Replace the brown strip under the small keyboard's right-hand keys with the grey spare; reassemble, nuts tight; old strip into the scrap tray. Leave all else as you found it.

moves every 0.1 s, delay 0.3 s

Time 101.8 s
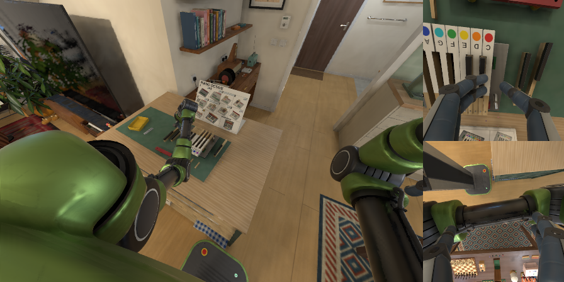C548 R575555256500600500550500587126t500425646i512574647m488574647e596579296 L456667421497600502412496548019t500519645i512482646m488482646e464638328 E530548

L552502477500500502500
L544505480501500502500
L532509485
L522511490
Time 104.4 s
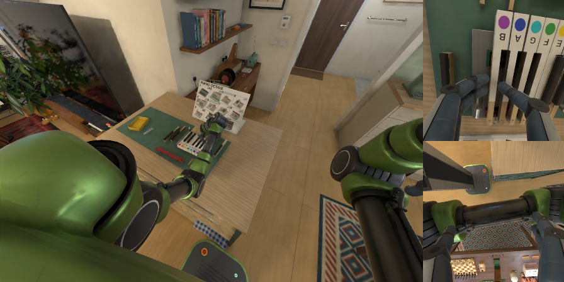C548 R575555256500600500550500587126t500425646i512574647m488574647e596579296 L491678406492600504413491548013t500515644i512485646m488484646e478644317 E530548

Lt500503501i500500501m500499500
Lt500503502i500499501m500499501
Lt500504502m500498501
Lt500500501i500502499m500502499
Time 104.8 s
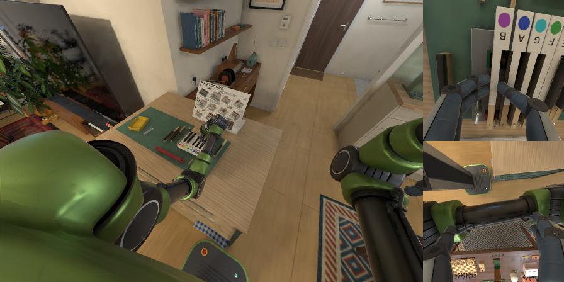C548 R575555256500600500550500587126t500425646i512574647m488574647e596579297 L491679406492600505413491548010t500514644i512486645m488486645e478644317 E530548

Lt500496498i500504498m500505498
Lt500494498i500506498m500506498
Li500505498
Lt500494498i500505498m500505499
L500499499499500499500
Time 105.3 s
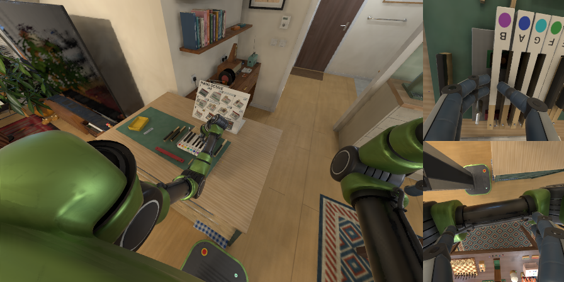C548 R575555256500600500550500587126t500425646i512574647m488574647e596580297 L491679406492600505413491548010t500514644i512487646m488487645e478644317 E530548

L499497499499500498500
L499495499499500497500
L499493499499500496500
L499491499499500496500
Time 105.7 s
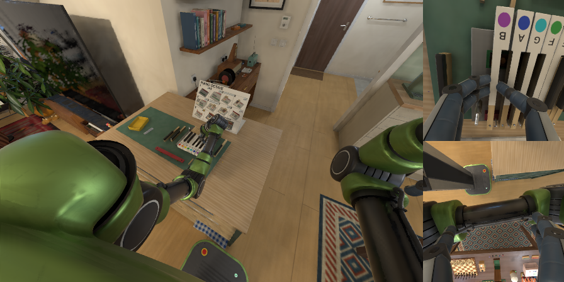C548 R575555256500600500550500587126t500425646i512574647m488574647e596579297 L491679406493600504413492548008t500513644i512488645m488488646e478644317 E530548

L499490499
L500489498
L500487498
L499483499
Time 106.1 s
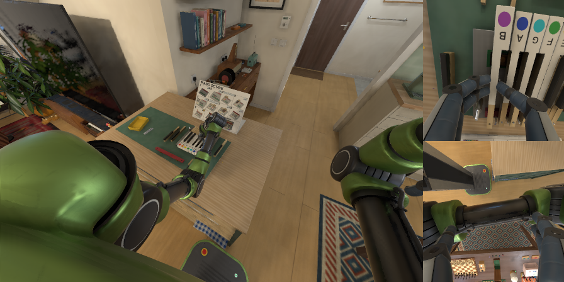C548 R575555256500600500550500587126t500425646i512574647m488574647e596579296 L491677406497600503412496548008t500513644i512488645m488488646e478644317 E530548

L496481500
L486481502
L475484505
L462489509t500497499i500503500m500503499
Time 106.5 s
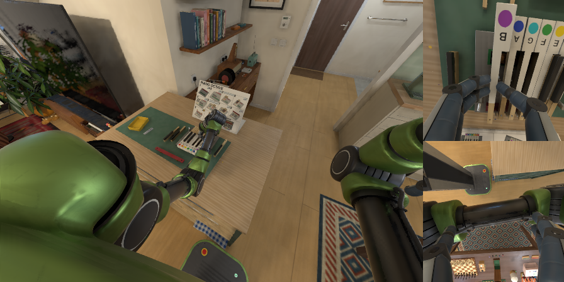C548 R575555256500600500550500587126t500425646i512574647m488574647e596579296 L490673406497600503412496548008t500513644i512488645m488488646e478643318 E530548

L452493512t500504504i500497503m500499502
L444496514t500503504i500499503m500500502
L438498516500500499500t500502503i500501502m500500502
L437499516t500497501i500504501m500503501
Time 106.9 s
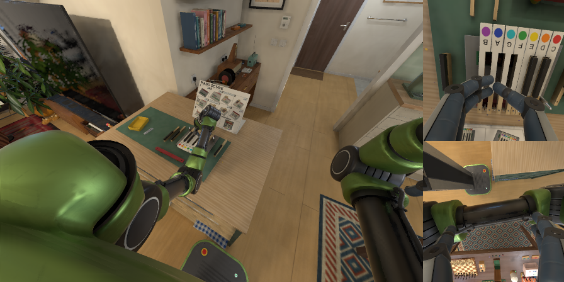C548 R575555256500600500550500587126t500425646i512574647m488574647e596579297 L481668409497600503412497548000t500507642i512492644m488493644e475642321 E530548

L455499511500500500500t500495500i500505500m500504500
L477499504t500498499i500502499m500502499
Lt500494497i500505498m500505498
Lt500491496i500507497m500507497
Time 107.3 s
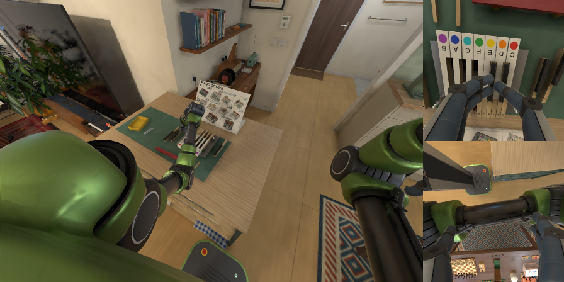C548 R575555256500600500550500587126t500425646i512574647m488574647e596579296 L459668415499600502412498548000t500508646i512493647m488494647e465641324 E530548

Lt500491496i500507497
L507499497t500495497i500504498m500504498
L515499494t500503500i500496500m500496500
L527499491500500501500t500510502i500490501m500490501
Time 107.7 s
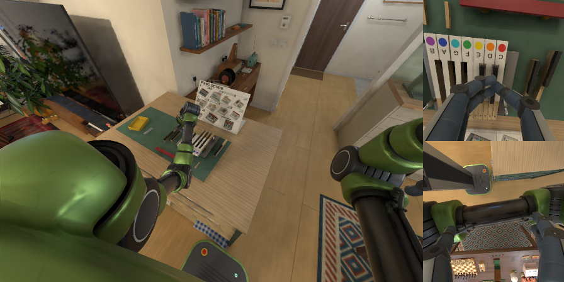C548 R575555256500600500550500587126t500425646i512574647m488574647e596579296 L457667415498600502412497548000t500504644i512496646m488496645e465641324 E530548

L537499488501500502500t500511502i500489501m500489501
L548500486501500503500
L555501484501500503500
L555502484501500503500t500502500
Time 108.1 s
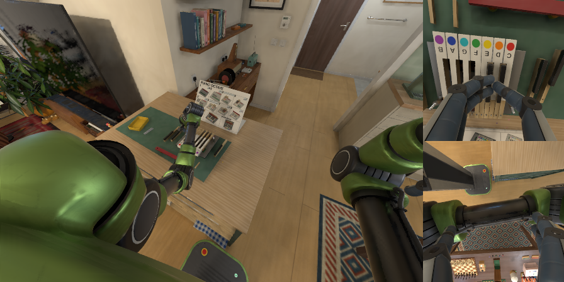C548 R575555256500600500550500587126t500425646i512574647m488574647e596579296 L463667413497600502412497548001t500509645i512491646m488491646e467642323 E530548

L549504485
L538508488501500502500
L527511491
L516510494
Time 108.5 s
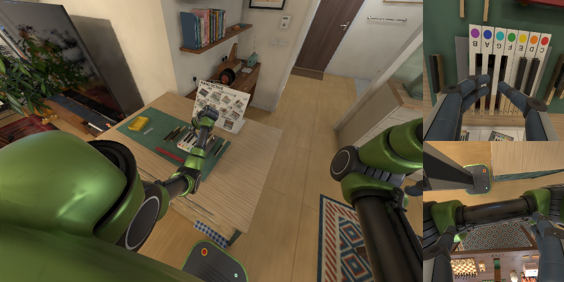C548 R575555256500600500550500587126t500425646i512574647m488574647e596579296 L481668409494600504413493548013t500516646i512485647m488485646e474643320 E530548

hold
hold
hold
L500506499
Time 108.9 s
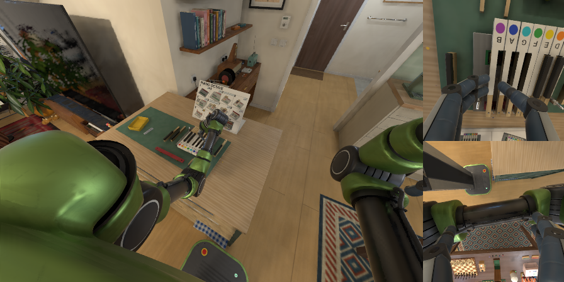C548 R575555256500600500550500587126t500425646i512574647m488574647e596579296 L490672406492600504413491548014t500516646i512485647m488485646e479643318 E530548

L500513499
L500518499
L500517499
L500513499
L500509499
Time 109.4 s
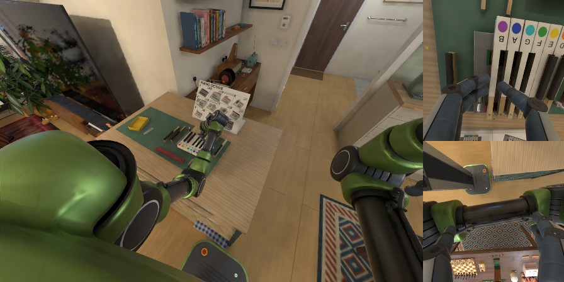C548 R575555256500600500550500587126t500425646i512574647m488574647e596579296 L491674406492600504413491548014t500516646i512485647m488485646e479643318 E530548

L500505499
hold
hold
L500502499499499500500t500502501
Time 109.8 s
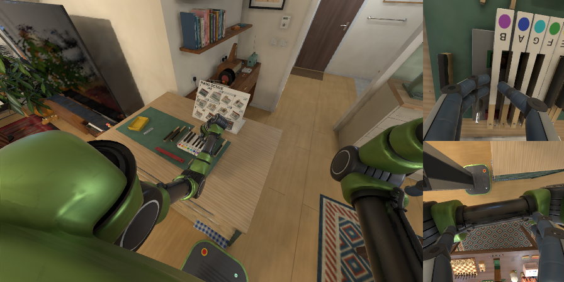C548 R575555256500600500550500587126t500425646i512574647m488574647e596579297 L491679406492600504413491548013t500515645i512485647m488485646e478644317 E530548

L501502498499498499500
hold
L501502498500499499500t500502501
hold
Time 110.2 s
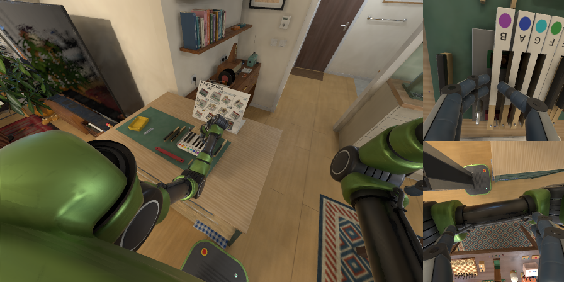C548 R575555256500600500550500587126t500425646i512574647m488574647e596580297 L491679406492600505413491548013t500515645i512485647m488485646e478644317 E530548

hold
hold
L498502499499501500500i500504500m500504500
L497502500499502500500i500505500
